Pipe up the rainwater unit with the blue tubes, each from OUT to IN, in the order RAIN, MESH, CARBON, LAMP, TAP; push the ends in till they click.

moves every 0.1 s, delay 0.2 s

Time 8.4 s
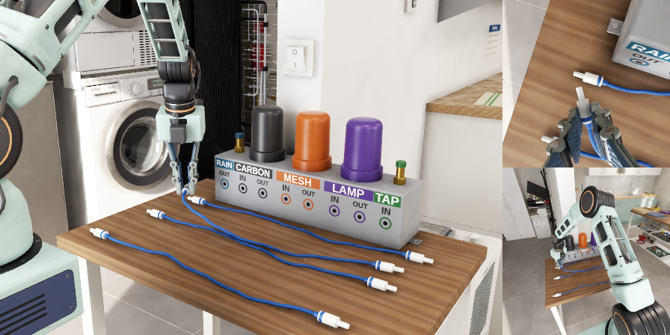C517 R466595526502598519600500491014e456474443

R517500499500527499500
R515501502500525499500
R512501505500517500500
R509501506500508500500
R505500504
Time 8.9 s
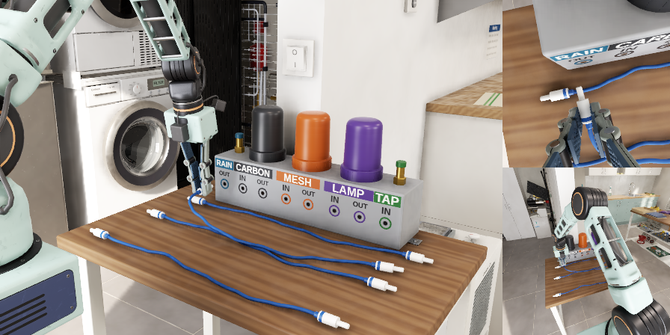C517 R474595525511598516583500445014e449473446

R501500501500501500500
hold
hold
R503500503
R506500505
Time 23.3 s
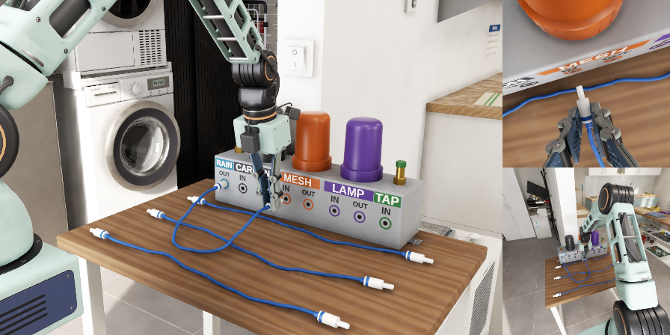C517 R512595501511598515580500440014e466471432

hold
hold
R503500502
R506499504
R507500506
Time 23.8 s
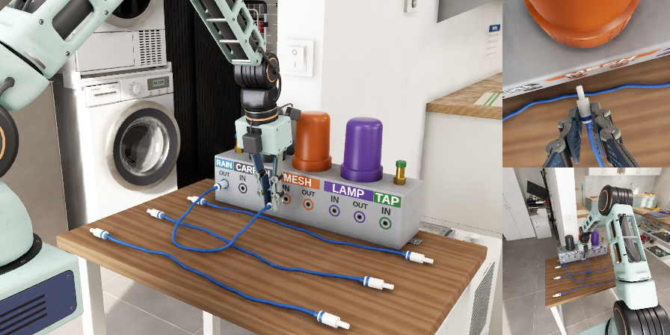C517 R512595502511598516581500442014e468473433

R506500507e507507501
R507500510e507508502
R508500510e505508505
R507499508
hold
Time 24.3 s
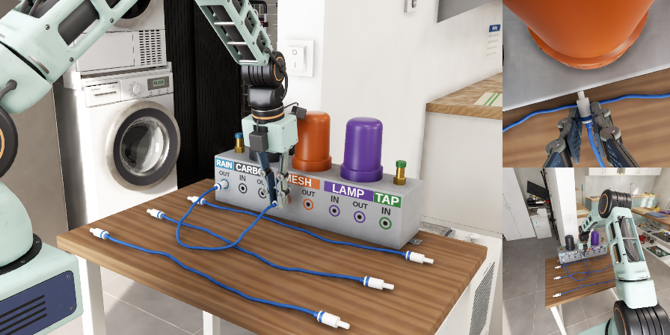C517 R515596505511598515581500442014e470476434

hold
hold
R506499508502501499500
R510498513503501498500
R514497517504500497500
R516497521505500496500
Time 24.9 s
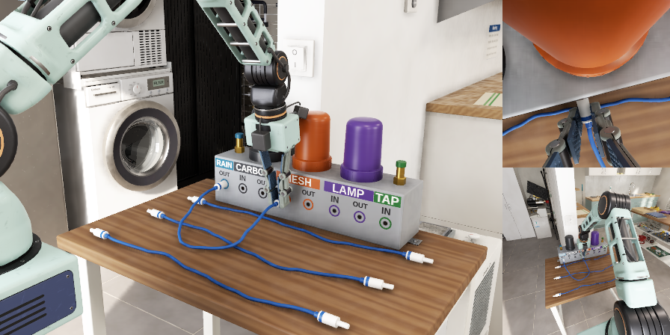C517 R516595507510598515581500441014e471477435

R516497521
R513496517
R510497512505500497500
R505498506503500497500
R501499501502500498500
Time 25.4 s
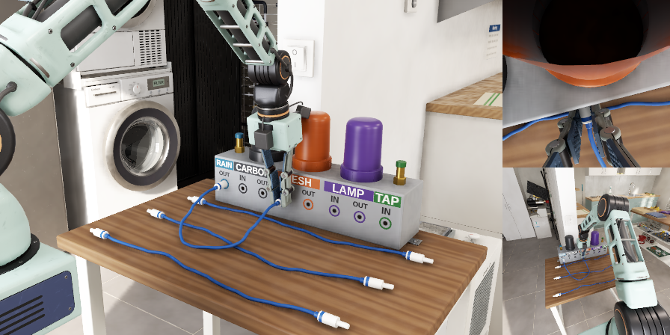C517 R517595508510599514581500441014e472479436

R498500497
R498500496
hold
hold
R500499500
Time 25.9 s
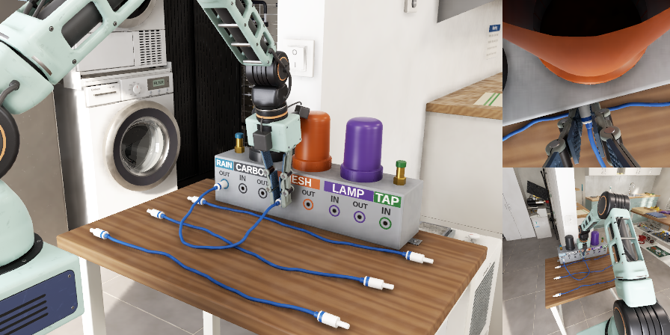C517 R517596508511598516581500442014e471477435

hold
hold
hold
R500500500
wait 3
R500500500500500500518
hold
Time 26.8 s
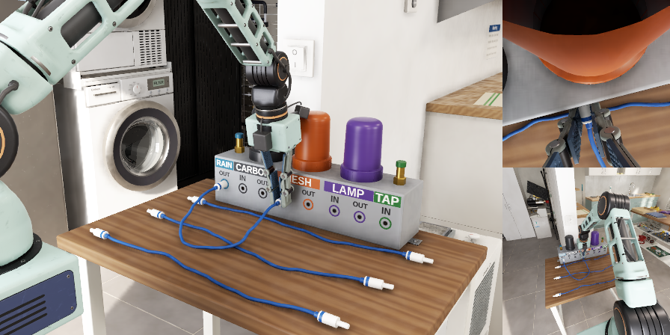C517 R517596508511598516581500442014e471478435

hold
hold
hold
hold
R499498499
R497492495
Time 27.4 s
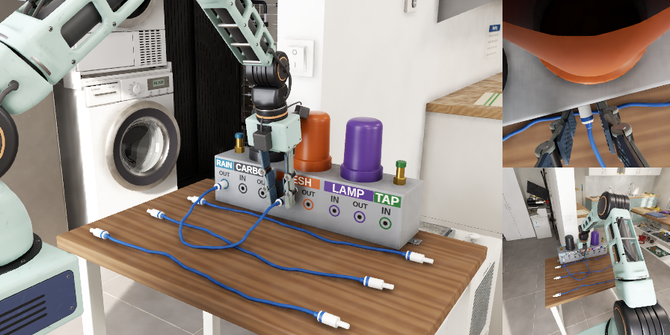C517 R517596508511598516581500442032e471478435

R496486490500502500500
R499484483500508501500
R504487476499514501500
R510490466499520501500
R515492458499525500500
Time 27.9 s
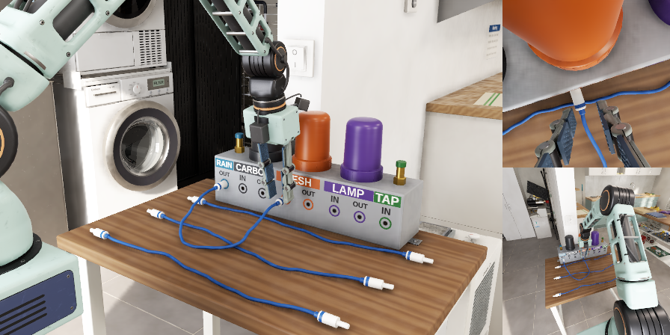C517 R517590502512598515576501435032e469473432

R524494459499526500500
R531497464499527501500
R537500468500527501500
R540501468500527501500
R541500469499526501500
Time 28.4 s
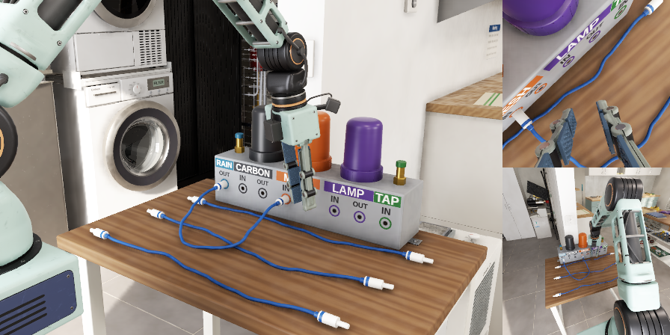C517 R529587482516598507539501408032e466467427

R541500470499526500500
R540500471500526500500
R541501472500527500500
R543506482500527500500
R544511492500526500500
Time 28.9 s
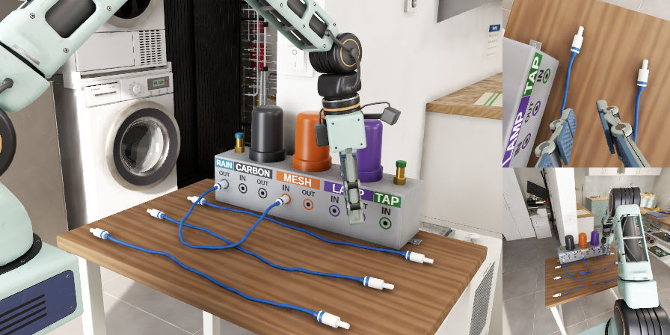C517 R551587466516599499490501401032e473473427

R542513499500523500500
R537512503500520500500
R528510504500516499500
R519507502500510499500
R509502501501505499500
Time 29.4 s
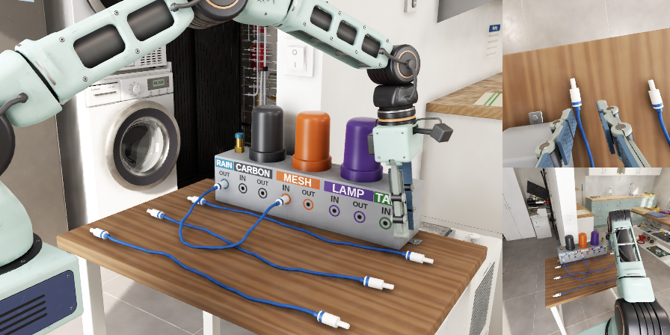C517 R572592464513599492448499414032e487494432

R503500501
hold
hold
R501506501499499500500
R501513502
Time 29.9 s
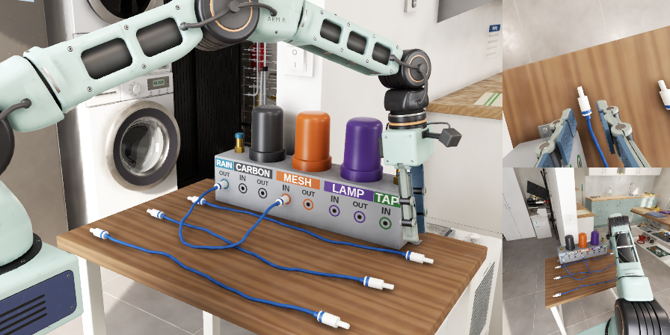C517 R576594464513599492442501418032e490502433

R501519502500499500500
R501518502500498500500
R501516501
R501514502
R500512500
